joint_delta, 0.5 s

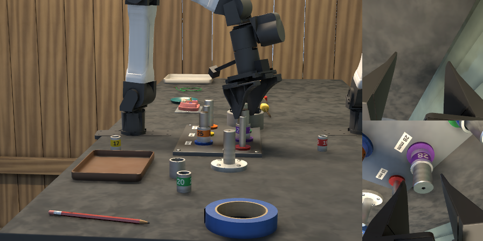R joints 65 3 110 52 95 20, 188 -23 79, 18 19 -96, -70 71 1, 53. L joints 0 25 76 79 90 2, 397 296 112, -1 -1 -100, -3 100 -1, 75. Camera 1617 -162 349, -98 -1 -20, -1 100 0

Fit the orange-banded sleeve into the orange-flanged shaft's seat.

R385390496613476391497
